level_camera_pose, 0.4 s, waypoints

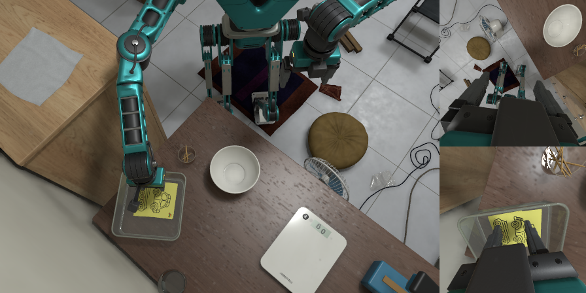R -200 975 224, -2 100 0, 100 2 -5, 48. L 208 716 433, 0 100 0, -100 0 -9, 94. Camera 1024, 0 94 34, 100 0 0
R450744306498600500600502495048 L552679358500600500400500491094

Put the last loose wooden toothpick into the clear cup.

R442745308500600500600500508012
